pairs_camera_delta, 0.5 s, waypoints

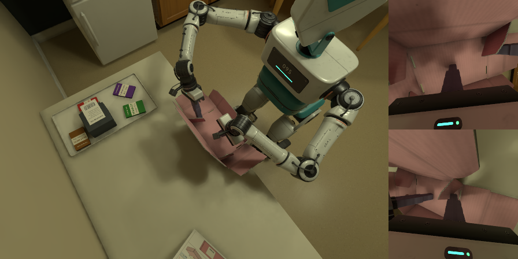R 24 -63 1093, 25 70 67, -50 -50 71, 0. L 123 21 1089, -19 14 97, -53 -84 2, 0. Base. Camera 1808, 1 -38 -92

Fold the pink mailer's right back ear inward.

R: position x=+8 y=+18 z=-9 rotation rx=+0.3 ry=+0.0 rz=-0.1 grip=+1 | L: position x=+0 y=+3 z=+12 rotation rx=+0.5 ry=+0.2 rz=-0.1 | base forward=+0 left=+0 turn_left=+0.0
